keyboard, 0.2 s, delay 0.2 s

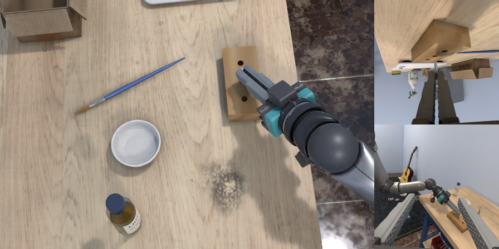R 305 696 611, -54 17 -83, -84 -10 53, 80. L 25 930 481, -50 43 75, -83 0 -55, 4. Camera 1004, -7 92 39, 100 8 0

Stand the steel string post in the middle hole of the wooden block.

L> f3 w1 x4
